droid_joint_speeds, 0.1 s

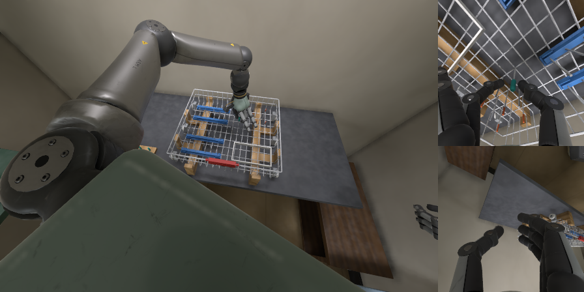R joints 111 98 -113 107 -54 18 -44, 494 -451 266, 46 45 -77, -81 57 -16, 25, tips 0 -22 145, 23 20 147, 0 21 146, -23 20 147. L joints 95 33 -115 76 -64 14 21, 623 231 151, 2 -12 -99, 39 91 -10, 23, tips 0 21 145, 23 -102 129, 0 -19 146, -23 -99 132. Torso joints 851. Base. Camera 113 35 733, 45 29 -85, 54 -84 0

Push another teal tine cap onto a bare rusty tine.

[0.00, 0.00, 0.00, 0.00, 0.00, 0.00, 0.00, 0.80, 0.000, 0.000, 0.000, 0.000, 0.000, 0.000, 0.000, 0.000, 0.000, 0.000, 0.000, 0.000, 0.07, 0.07, 0.03, 0.12, -0.07, -0.01, 0.04, 0.82, 0.000, 0.000, 0.000, 0.000, 0.000, 0.000, 0.000, 0.000, 0.000, 0.000, 0.000, 0.000, 0.000, 0.000, 0.000, 0.00]
